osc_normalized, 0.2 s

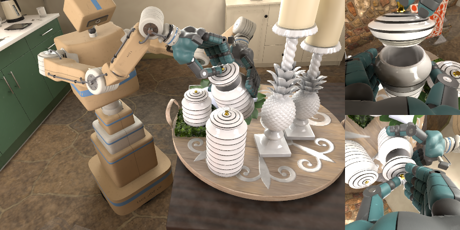R 720 187 415, 37 67 -64, -25 73 63, 10, tips 0 -19 178, 43 17 183, 14 17 183, -14 17 183, -43 17 183. L 714 271 286, 41 -69 -60, -91 -38 -17, 136, tips 0 83 180, 43 -78 183, 14 -79 183, -14 -79 183, -43 -78 183. Camera 1268 -374 802, -67 43 -60, 60 79 -10

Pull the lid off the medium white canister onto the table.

[0.006, -0.025, 0.011, 0.000, 0.000, 0.000, 1.00, 0.000, 0.030, -0.018, 0.000, -0.012, -0.006, 0.000, -0.015, -0.003, 0.000, -0.015, -0.003, 0.000, -0.012, -0.006, 0.001, 0.001, -0.003, 0.000, 0.000, 0.000, -0.54, 0.000, 0.000, 0.000, 0.000, 0.000, 0.000, 0.000, 0.000, 0.000, 0.000, 0.000, 0.000, 0.000, 0.000, 0.000]
